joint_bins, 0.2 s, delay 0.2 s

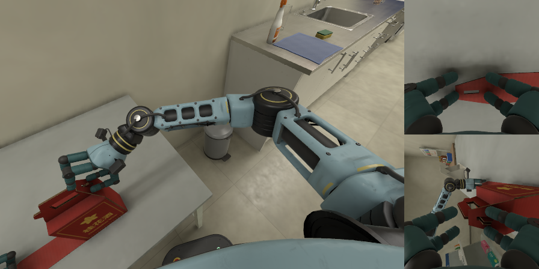R joints 79 7 -94 87 -41 37 -69, 331 237 1017, -39 84 -38, 16 -34 -93, 40, tips 18 -28 112, 19 28 112, -19 28 112, -19 -28 112. L joints 93 122 -123 111 -98 61 -75, 218 521 800, 4 -9 -99, 42 -90 10, 40, tips 19 28 112, 19 -28 113, -19 -29 113, -19 28 113. Torso joints 701. Base. Camera 124 -17 1394, 59 -16 -79, -25 -97 0

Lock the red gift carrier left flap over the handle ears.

128 128 128 128 128 128 128 91 128 128 128 128 128 128 128 128 128 128 128 128 127 132 136 134 128 135 129 91 128 128 128 128 128 128 128 128 127 128 128 128 128 128 128 128
